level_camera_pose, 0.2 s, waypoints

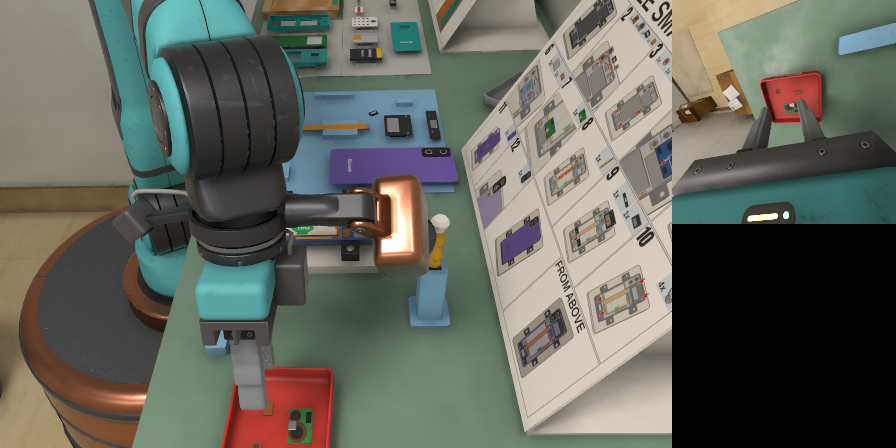R -79 431 309, 0 97 -23, 2 23 97, 37. Camera 1364, -2 66 75, 100 3 0
R480608327500597477502523597037

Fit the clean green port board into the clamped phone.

R479606344499598480504520598045
